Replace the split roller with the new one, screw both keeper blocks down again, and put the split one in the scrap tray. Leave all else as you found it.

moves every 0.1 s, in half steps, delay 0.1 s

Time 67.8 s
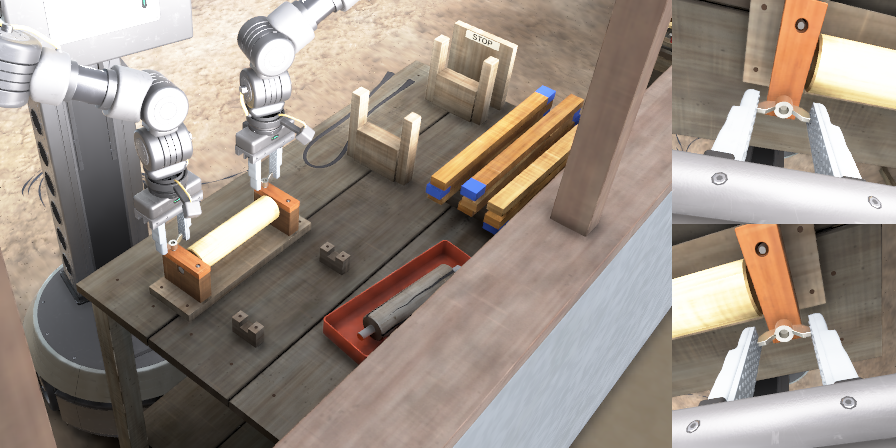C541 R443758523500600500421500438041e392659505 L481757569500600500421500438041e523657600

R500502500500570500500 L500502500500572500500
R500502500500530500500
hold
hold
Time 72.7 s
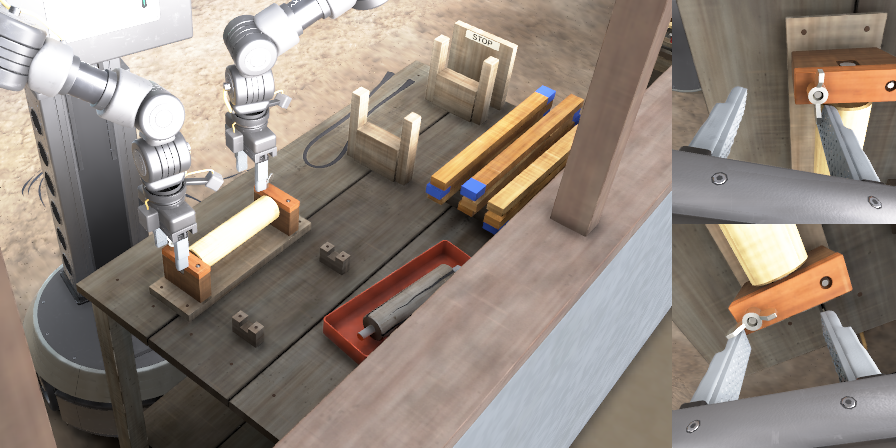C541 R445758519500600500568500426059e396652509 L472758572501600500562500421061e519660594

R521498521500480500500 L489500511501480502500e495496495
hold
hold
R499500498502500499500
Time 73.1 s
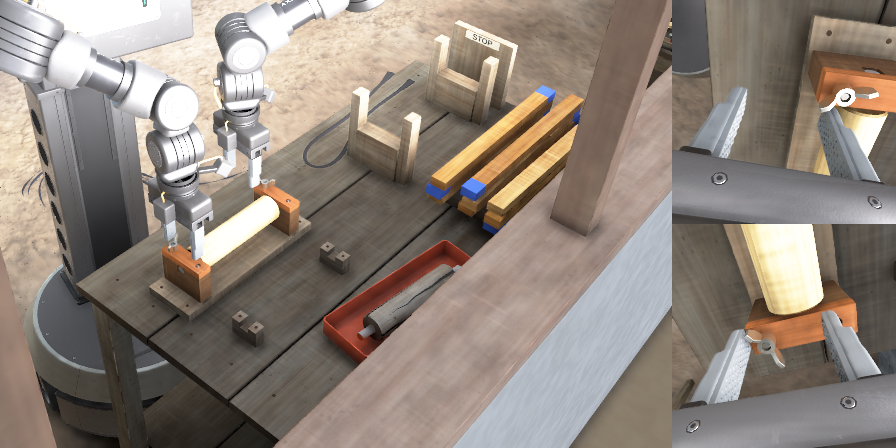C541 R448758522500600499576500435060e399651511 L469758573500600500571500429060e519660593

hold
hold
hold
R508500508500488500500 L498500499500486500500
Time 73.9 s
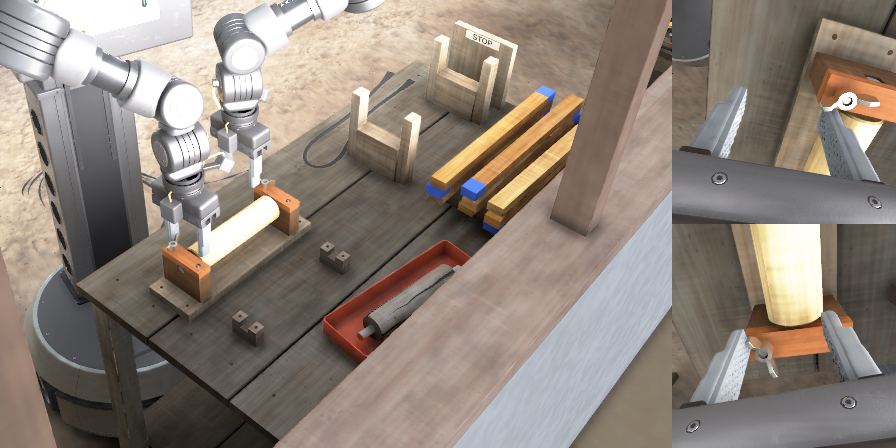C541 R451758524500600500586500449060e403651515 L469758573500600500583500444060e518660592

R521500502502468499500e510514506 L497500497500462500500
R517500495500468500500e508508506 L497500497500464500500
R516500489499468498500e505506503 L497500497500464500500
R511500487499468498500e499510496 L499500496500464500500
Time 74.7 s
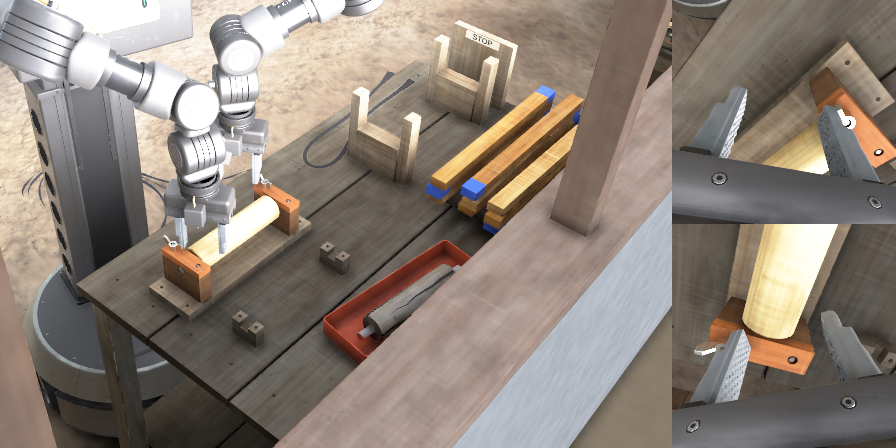C541 R456758522500600500600500492060e405653516 L467758571500600500600500494060e517661591

R488500561 L513500436
R454500557 L547500445
R424500525 L575500477e533492536
R433498475 L567498525
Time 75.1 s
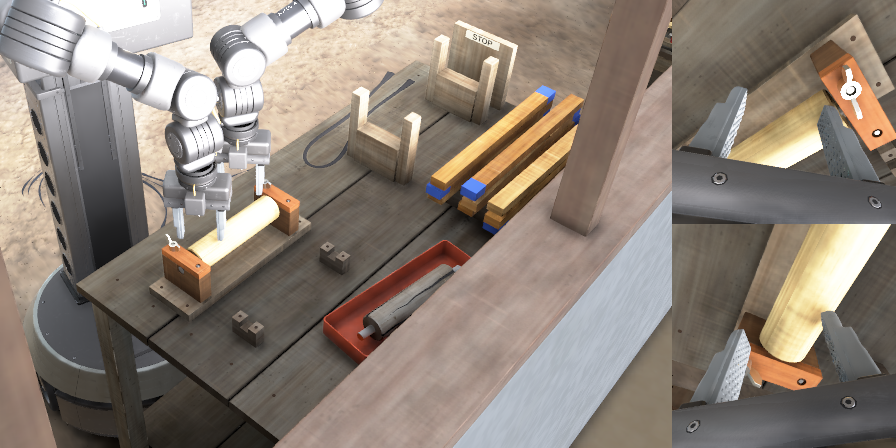C541 R450759531500600500600500499060e402651514 L474759561500600500600500501060e519661593

R462498444 L535498557
R485500452 L512500549
R496500478 L504500522
hold
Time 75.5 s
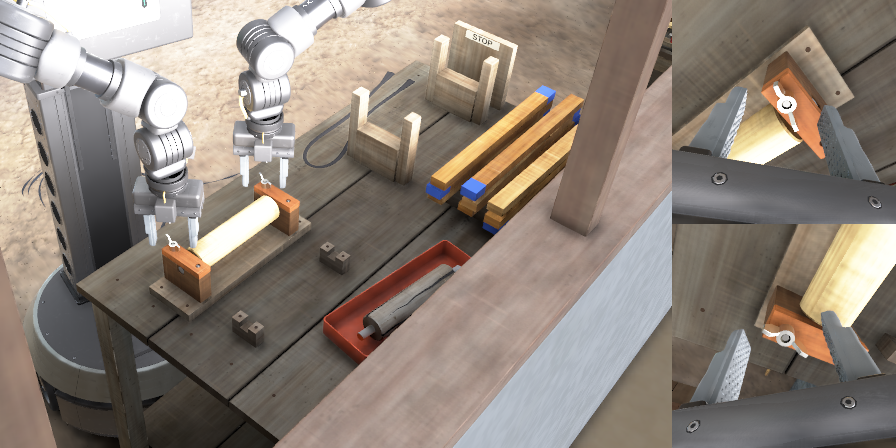C541 R443758523500600500600500498060e396650509 L481758569500600500600500500060e524661600

R499500498498500501464 L500500500500500500464
hold
hold
hold
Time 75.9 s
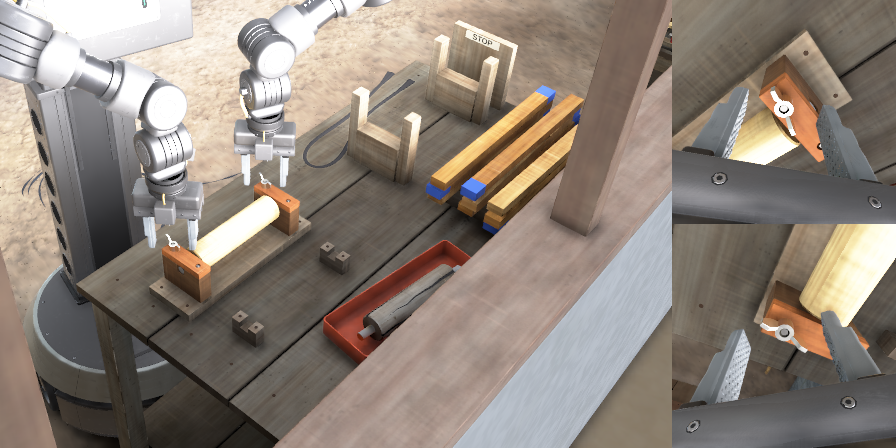C541 R443758523500600500600500498052e396650510 L481758569500600500600500500043e524661600

hold
hold
R500500500500506500500 L500500500500506500500
R501500502500538500500 L500500500500538500500
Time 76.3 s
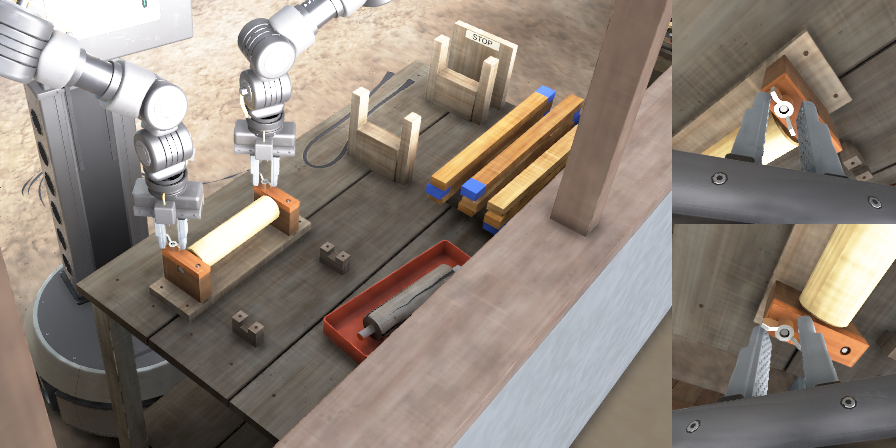C541 R443758523500600500600500498024e396650510 L481758569500600500600500500024e524661600

R500500500500572500500 L500500500500572500500
R500500500502592499500 L500498500500594500500e495488497
R500500500500596500500 L500498500499598498500
R500500500500596500500 L500498500499596498500
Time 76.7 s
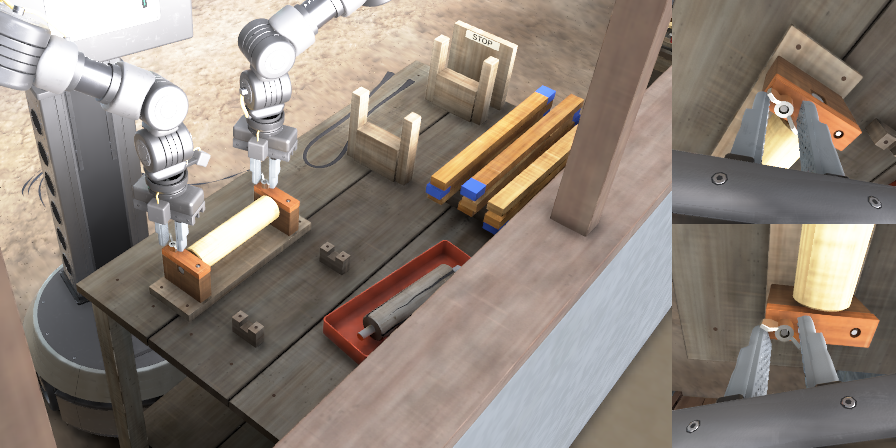C541 R443758523500600500587500450024e395654507 L481758569500600500587500451024e524659600

R498500501500596500500 L501500502500596500500
R498500501500596500500 L501500502500598500500e495490497
R498500501500596500500 L501500502500596500500
R500500500500596500500 L500500500499596498500
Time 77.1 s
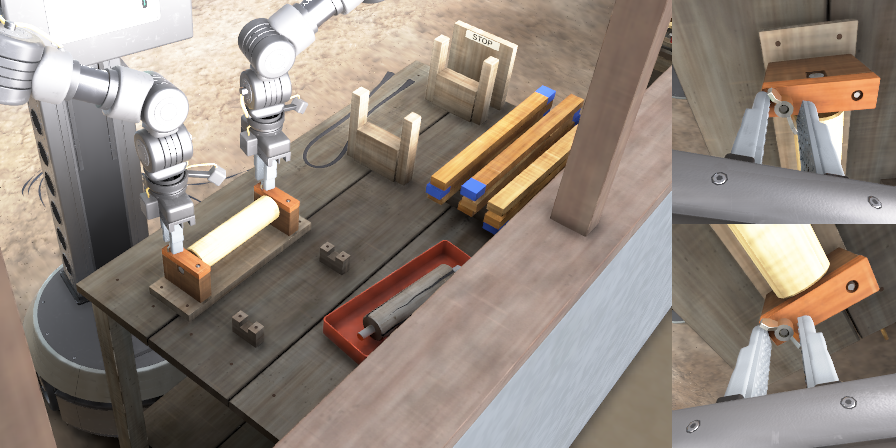C541 R443758523500600500536500407024e393659505 L481758569500600500537500407024e523658599

R500502500500590500500e497512497 L500500500500590500500
R498502501500558500500 L500500500500560500500
L500500500500524500500
R501500502500504500500
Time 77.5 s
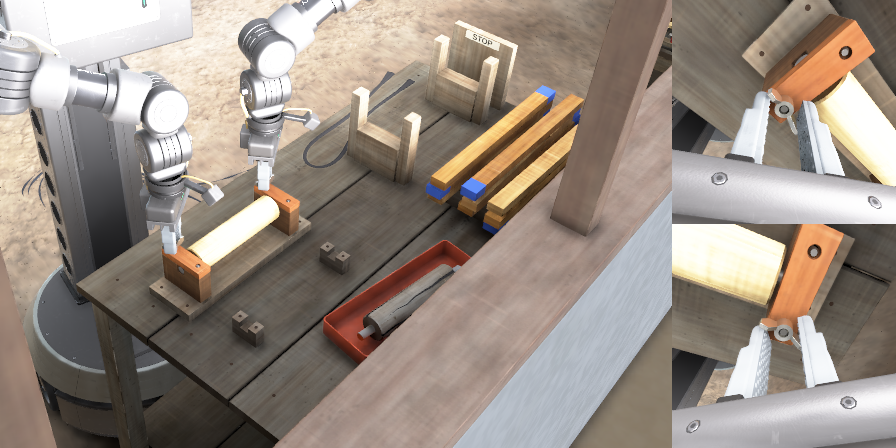C541 R443758523500600500486500401024e392660505 L481758569499600500487500401024e523657599

hold
hold
R501500502500536500500 L498498501500536500500
R501500502500572500500 L498498501500572500500e490488493
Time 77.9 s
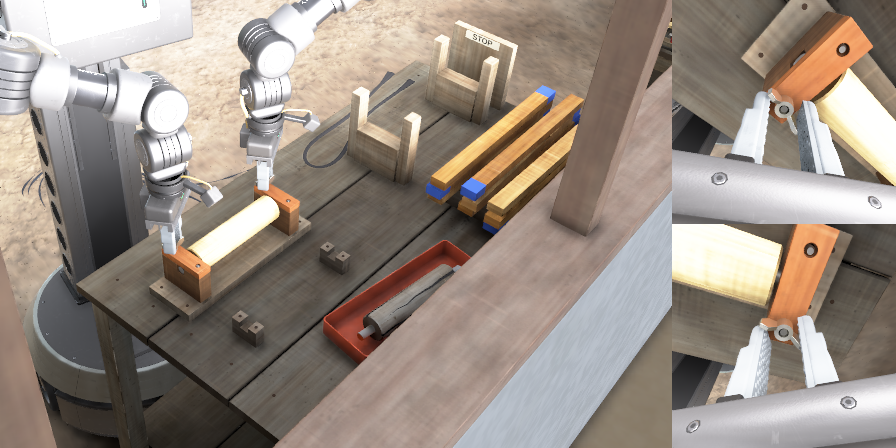C541 R443758523500600500478500403024e392661505 L481758569500600500478500402024e523657599

R501500502500590500500 L498500501500590500500
R498500501500592500500 L500500500500592500500
R498500501500594500500e500506500 L500498500500592500500
R500500500500588500500 L500498500500588500500
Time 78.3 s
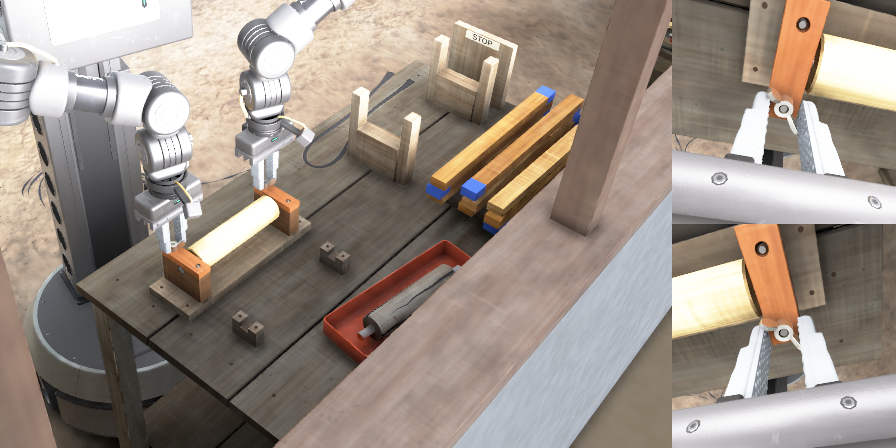C541 R443758523500600500424500435024e391664504 L481759569500600500424500435024e522655599

R500500500500556500500 L500498500499556498500
L500500500499524498500
R500498500500504500500 L500500500500504500500
Re500492500
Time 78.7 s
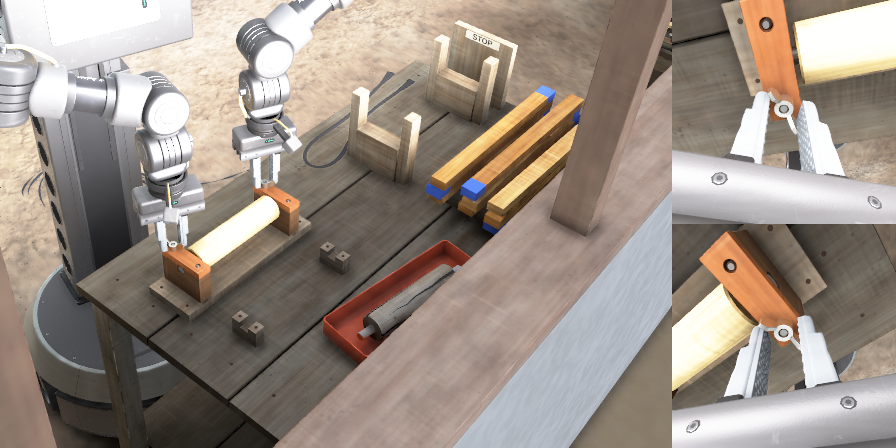C541 R443759523500600500410500456024e391665503 L481758569500600500410500456024e522655598

hold
hold
hold
R500500500500536500500 L500500500500536500500
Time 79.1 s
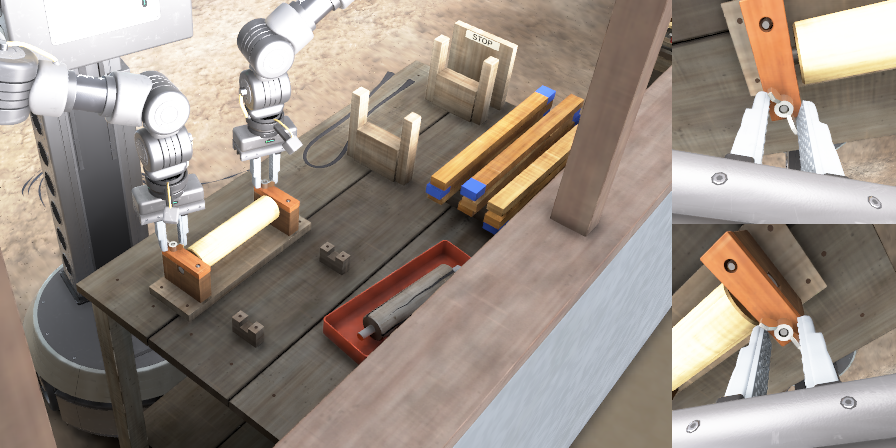C541 R443758523500600500410500456024e391664504 L481758569500600500410500456024e522655598

R500500500500572500500e500502500 L500500500500572500500e495488497
R500500500500590500500e500498500 L500500500500590500500
R500500500500594500500 L500500500500594500500
R500500500500594500500e503496503 L500500500500594500500
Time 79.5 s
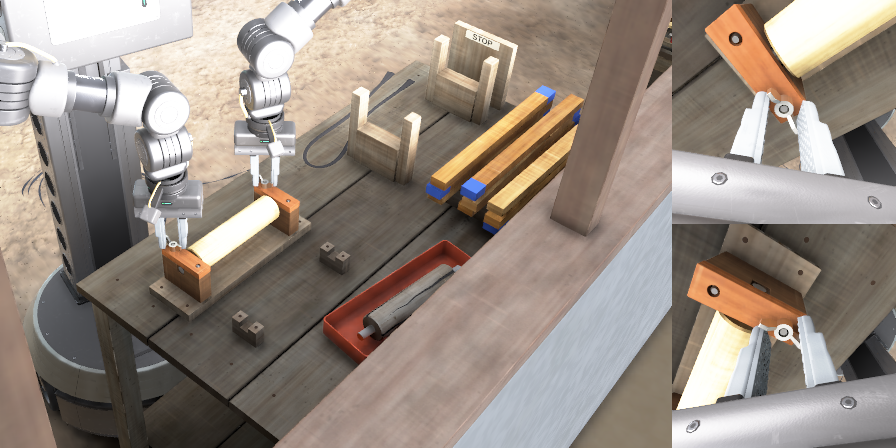C541 R443758523500600500401500510024e391665503 L481758569500600500401500510025e521653598

R500500500500588500500e503490503 L500500500500588500500
R500500500500558500500 L500500500500558500500
R500500500500528500500 L500500500500526500500
hold
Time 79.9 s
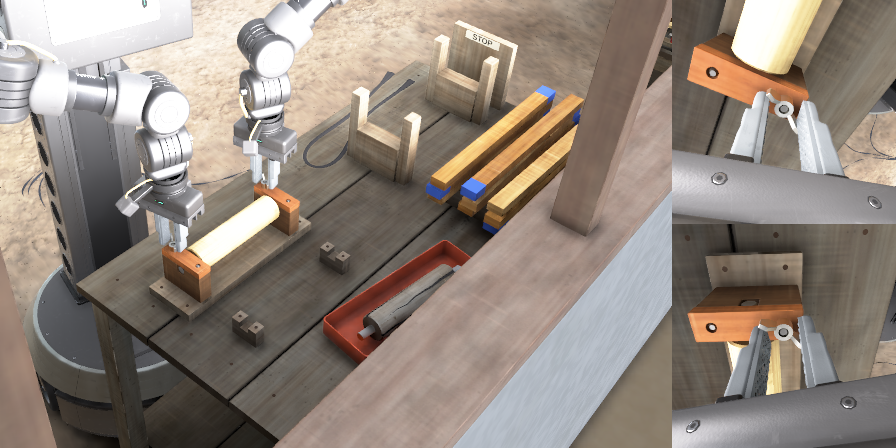C541 R443758523500600500412500548024e392664504 L481758569500600500412500547025e520652597

L501498502500506500500
hold
hold
R500500500500528500500 L500500500500528500500
R500500500500548500500 L500500500500548500500
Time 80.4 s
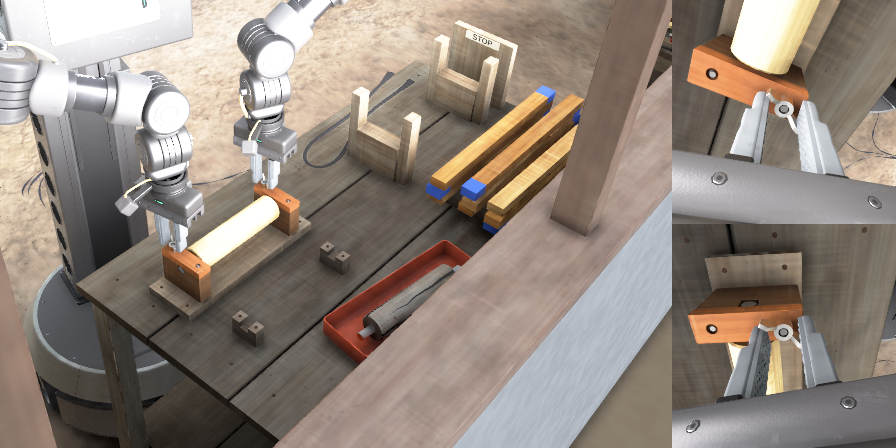C541 R443758523500600500415500552024e391664504 L481758569500600500414500552025e520652598

R500500500500542500500 L500500500500542500500
R500500500500524500500
hold
hold
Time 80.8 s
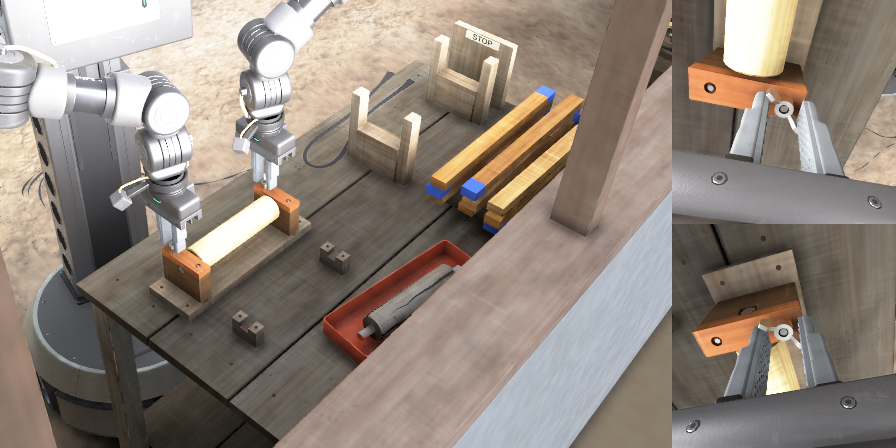C541 R443758523500600500424500565024e391665503 L481758569500600500423500564025e520652598

R500500500500530500500e500498500 L501498502500530500500
R500500500500550500500e503488503 L501498502500550500500
R500500500500542500500 L501498502499542498500
L501498502499524498500
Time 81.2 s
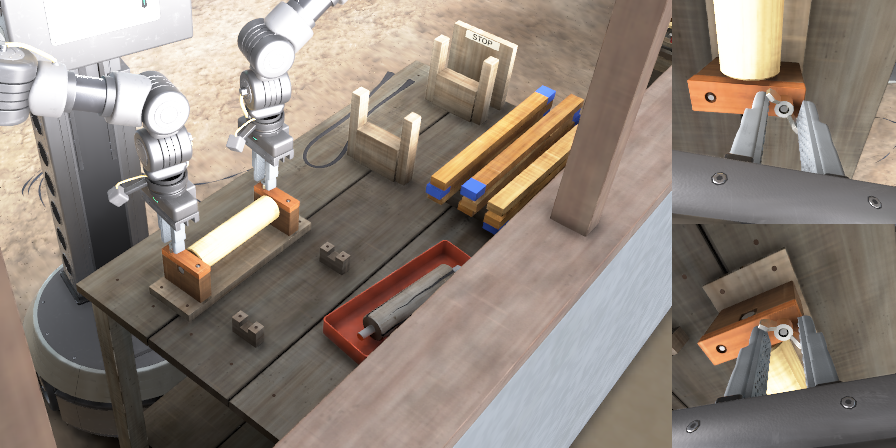C541 R443758523500600500438500578024e392664504 L481758569500600500437500578025e520651597

R498500501500512500500
hold
hold
R498500501500532500500 L500500500500532500500
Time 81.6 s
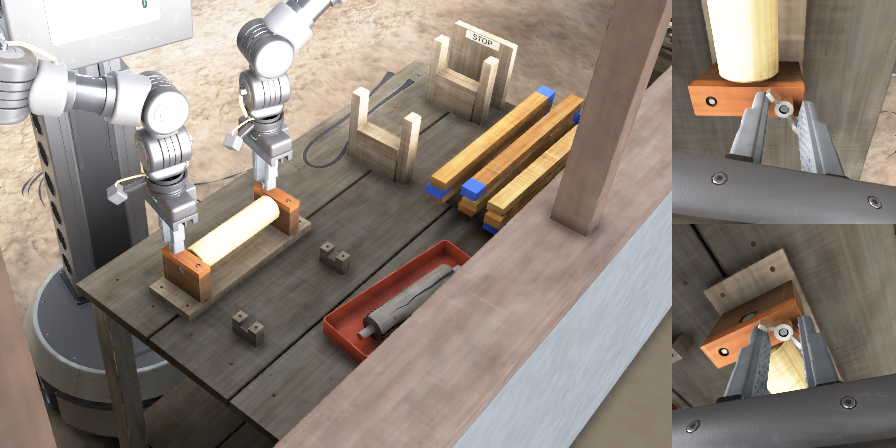C541 R443758523500600500439500579024e391664504 L481758569500600500438500579025e520651597

R498500501500552500500 L500500500500550500500e507512504
R500500500500544500500 L501498502500544500500
hold
R500500500500514500500
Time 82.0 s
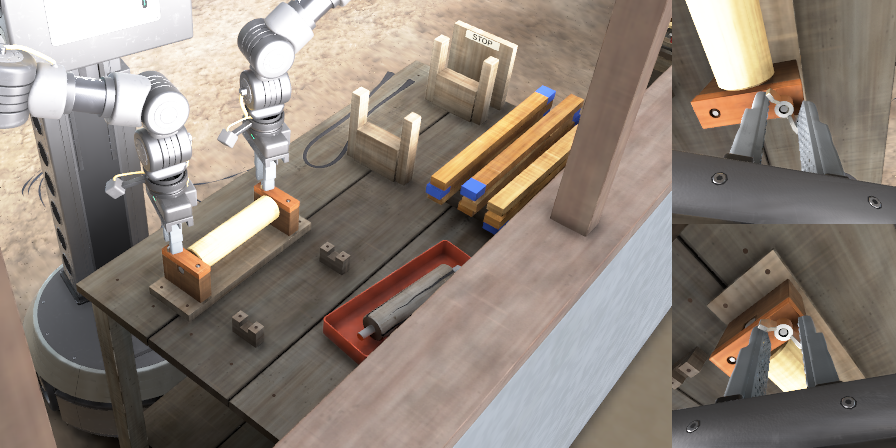C541 R443758523500600500455500589025e391665503 L481758569500600500455500589025e521653598

hold
hold
R498500501500512500537 L500498500500510500537
hold
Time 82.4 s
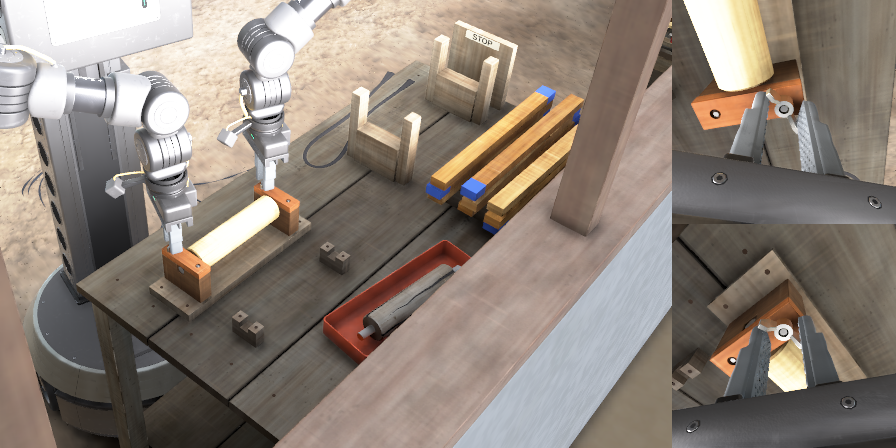C541 R443758523500600500456500590025e391665503 L481759569500600500455500589025e521653598

hold
hold
hold
hold
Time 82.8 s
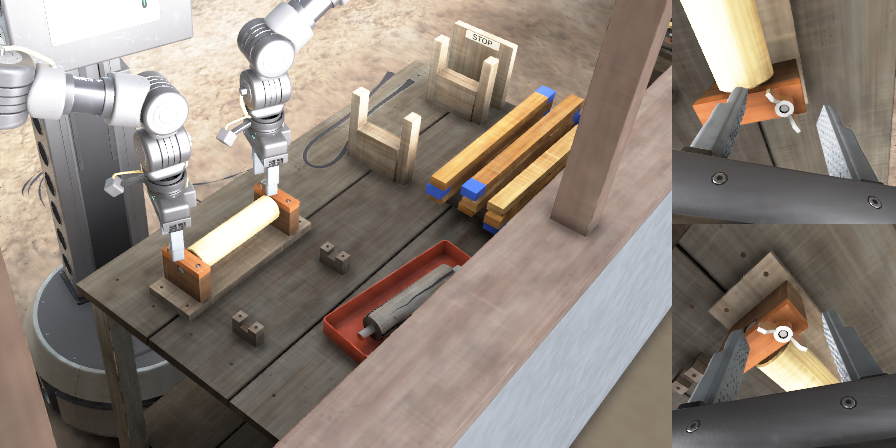C541 R443758523500600500460500592062e391665503 L481758569500600500458500591062e521653598

R500490500500500500508 L499490502500502500508
R500470500e502464506 L499470502
R494444500500500500528e493442504 L498444509500500500520
R479420500e478420502 L498422521
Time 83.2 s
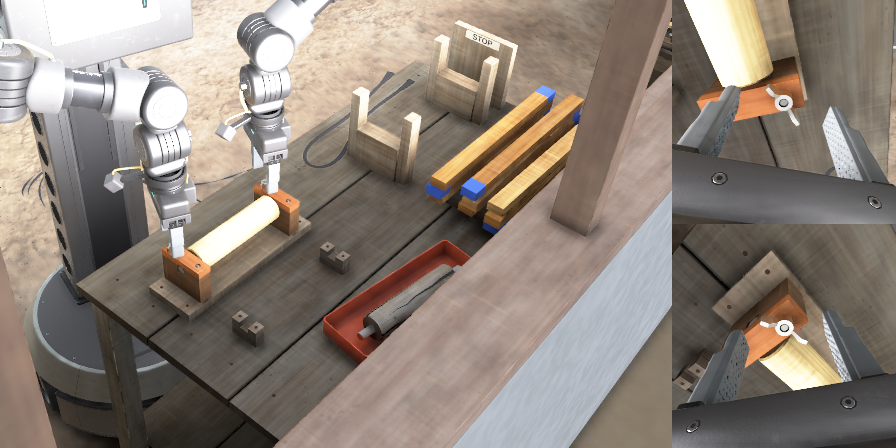C541 R443753523500600500460500592077e390659504 L481753570500600500459500591084e521648600

R468414498e467416501 L496416530
R464424498e463430500 L495426535
R470448498 L497448528
R485476498 L500476515
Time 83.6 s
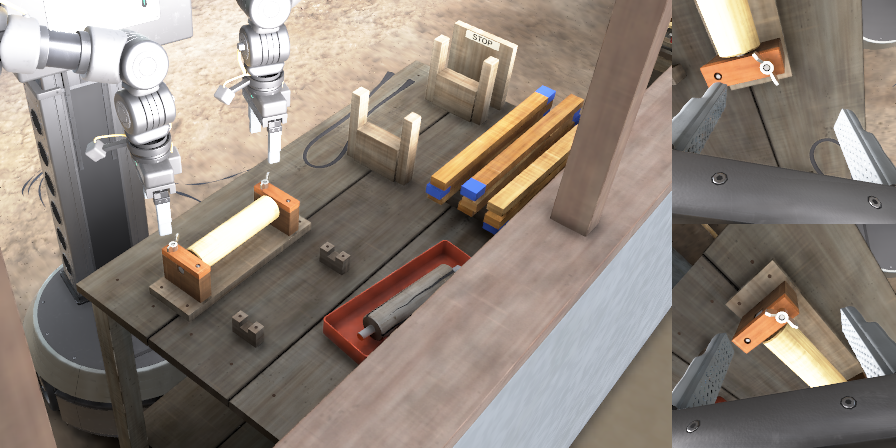C541 R436738523501600500460500592090e383645503 L480738576500600500459500591090e522636608

hold
hold
hold
hold
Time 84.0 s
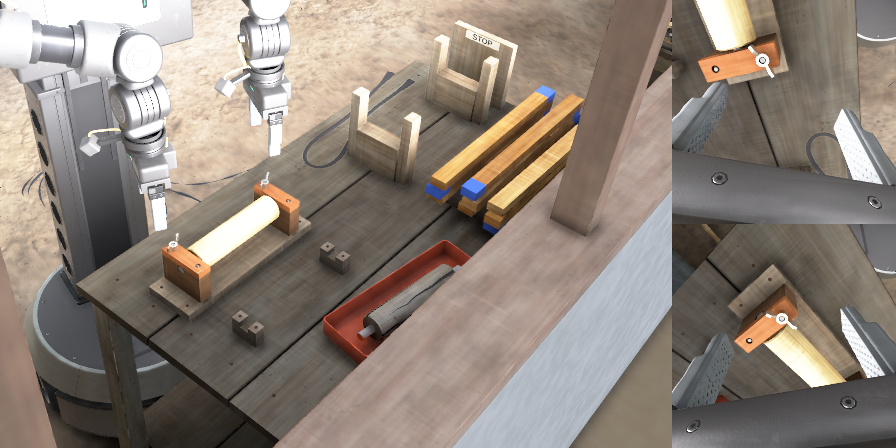C541 R436737522500600500460500592090e382645503 L480737576500600500459500591090e522636608

hold
hold
hold
hold
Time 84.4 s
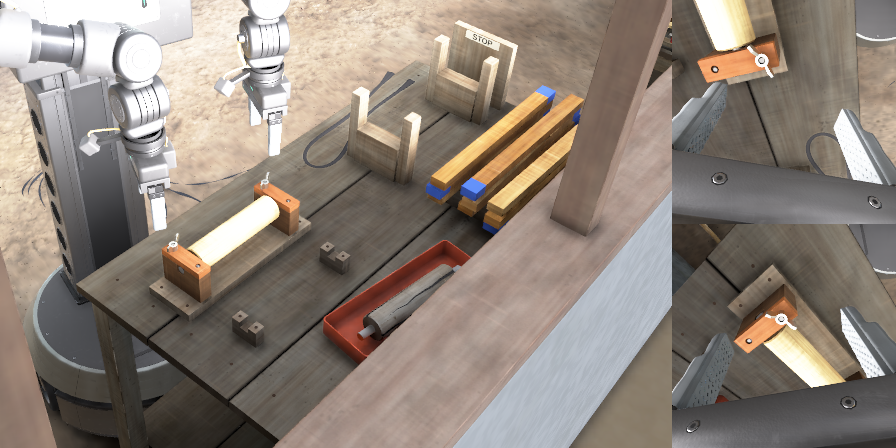C541 R436737523500600500460500592090e383645503 L480737576500600500459500591090e522636608

hold
hold
hold
hold
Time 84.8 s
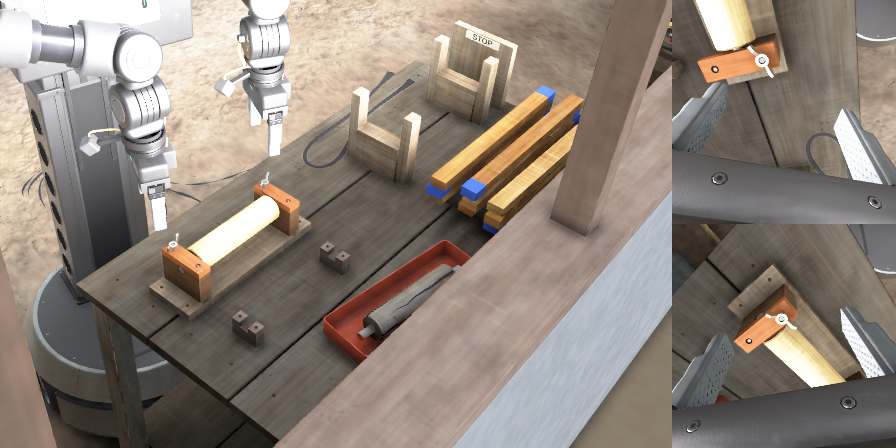C541 R436737523500600500460500592090e383645503 L480737576500600500459500591090e522636608

hold
hold
hold
hold
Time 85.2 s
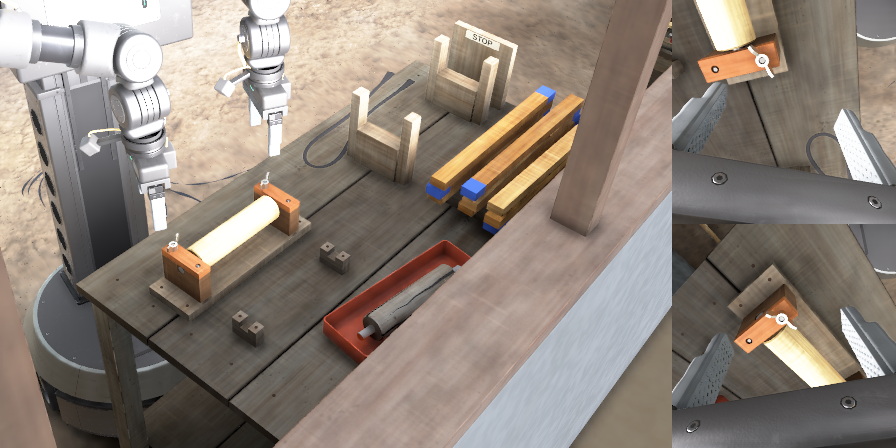C541 R436737523500600500460500592090e383645503 L480737576500600500459500591090e522636608

done
